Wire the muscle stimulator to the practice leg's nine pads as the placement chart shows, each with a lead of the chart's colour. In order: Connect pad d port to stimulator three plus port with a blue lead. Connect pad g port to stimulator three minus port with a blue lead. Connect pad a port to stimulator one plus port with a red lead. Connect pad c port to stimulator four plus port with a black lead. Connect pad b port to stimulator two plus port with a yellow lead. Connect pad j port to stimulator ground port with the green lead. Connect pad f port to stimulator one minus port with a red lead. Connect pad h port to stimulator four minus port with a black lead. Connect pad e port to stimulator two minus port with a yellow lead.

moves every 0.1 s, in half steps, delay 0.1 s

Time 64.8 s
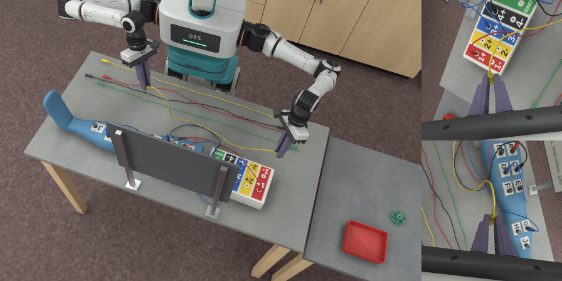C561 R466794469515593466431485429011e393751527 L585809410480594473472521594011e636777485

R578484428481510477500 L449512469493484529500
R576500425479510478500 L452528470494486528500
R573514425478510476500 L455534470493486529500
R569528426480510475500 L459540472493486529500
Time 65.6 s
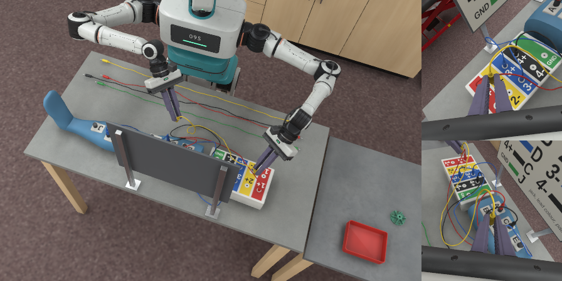C561 R495804437535571439417493445011e403761509 L566824397450576458445510583011e638782489

R535572438479510478500 L474540477493486529500
R525562451481508480500e503572482 L479534481494486528500
R516546469485508481500e502560490 L486528486495488522500
R507526486491504489500 L494516492496494514500
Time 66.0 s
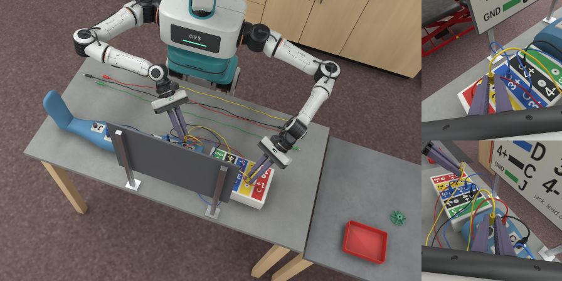C561 R501816426540556428413500451011e405775504 L561831392441563450436501576011e639785491

R502510496
L500500500
hold
hold
hold
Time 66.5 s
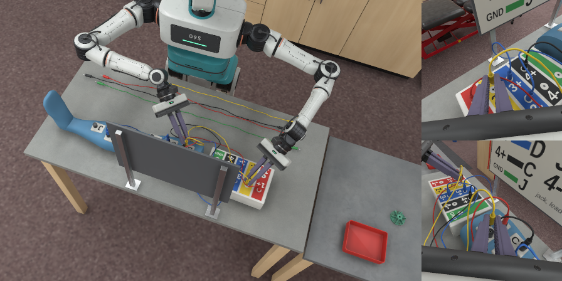C561 R502817426541555427412500452011e405777504 L561832392440561449435500576011e639785491

R495500504 L505500503
R492500509497502500500 L509502505498498501500
R492504509 L509504505498498504500
R495508507 L507508505
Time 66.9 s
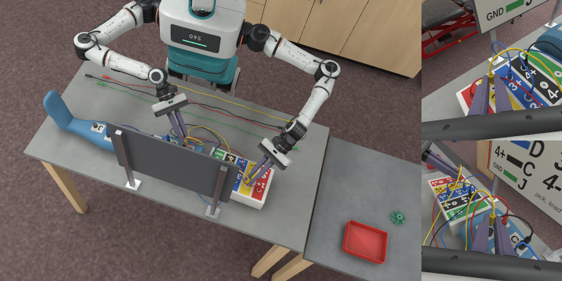C561 R501817427540554426412500452011e404777505 L562832392440561448435500576011e640785492

R497514503 L504512502
R500520500 L500520500
R500530500 L500532500
R500540500501500502500 L500540500502500499500
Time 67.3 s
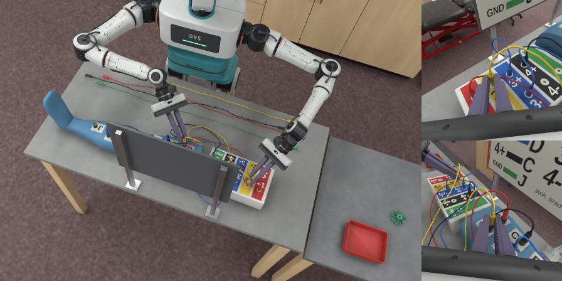C561 R500820427540553426412500452011e403781505 L563835393439560448434500576011e640785493

R498542501 L501542502
R498538501507500502500 L501536502
R499518498 L501520502
R499500498507500502500e500478497 L501498502505502496500
